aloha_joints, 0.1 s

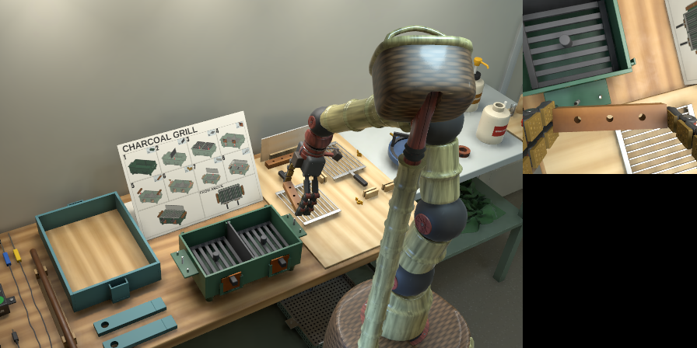R joints 7 -12 21 118 14 47 -85, 453 1 1001, 14 16 -98, 93 -36 7, 123. Torso joints 124. Base. Camera -554 1023 2216, 59 -52 -62, -63 -77 5
[0.116, -0.213, 0.368, 2.058, 0.242, 0.820, -1.481, 0.93, 0.124, 0.000, 0.000, 0.000]

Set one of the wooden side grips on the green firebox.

[0.111, -0.219, 0.375, 2.073, 0.295, 0.899, -1.638, 0.86, 0.123, 0.000, 0.000, 0.000]
